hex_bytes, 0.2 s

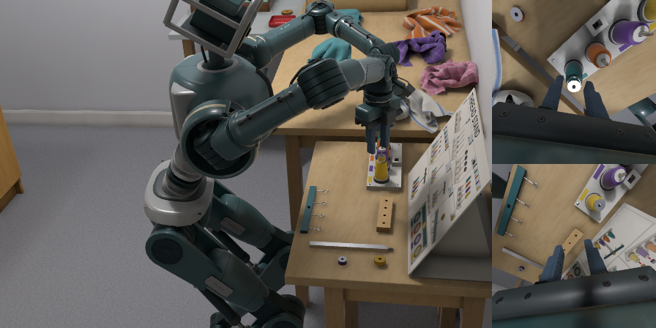R 251 857 1460, 0 100 -1, 81 0 59, 34. L 307 928 1695, -1 100 0, -90 0 -43, 34. Base. Camera 1021, -5 52 86, 100 9 0

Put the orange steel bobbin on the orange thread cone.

800800800800800800AFE800800800800800800AFB800800800
